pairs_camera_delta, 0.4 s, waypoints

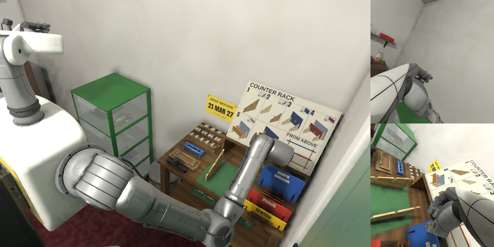R 337 169 1054, 20 68 71, -13 -70 71, 20, tips 16 32 134, 25 69 135, 6 69 135, -11 43 72. L -576 -378 1024, 73 -4 69, 51 70 -50, 104, tips 9 10 133, 25 -112 135, 6 -113 135, -11 -113 131. Base. Camera 947, 5 -79 -61

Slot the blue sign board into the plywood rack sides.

R: position x=+46 y=+12 z=-7 rotation rx=-2.5 ry=+21.2 rz=+13.7 grip=+1 thumb thumb_x=+0 thumb_y=+0 thumb_z=+0 index index_x=+0 index_y=+0 index_z=+0 middle middle_x=+0 middle_y=+0 middle_z=+0 ring ring_x=+0 ring_y=+0 ring_z=+0 | L: position x=+0 y=+0 z=+0 rotation rx=+0.1 ry=+0.0 rz=+0.0
